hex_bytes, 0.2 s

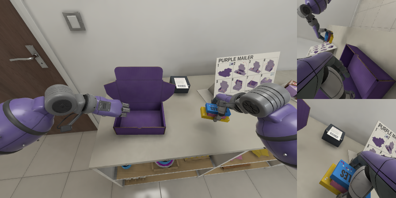R 299 394 295, 0 100 0, 21 0 98, 50, tips 16 12 124, 21 77 125, 4 78 125, -13 77 122. L -135 390 293, 3 84 54, -100 -1 8, 34, tips 15 -22 124, 21 -71 125, 4 -71 125, -12 -71 121. Base. Head 0 46. Camera 523, 0 72 70, 100 0 0

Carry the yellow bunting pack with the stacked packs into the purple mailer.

800800800800800800A26800800800800800800800800800800800800800800800800800800A4C8008008008008008008008008008008008007FF7FC800800800
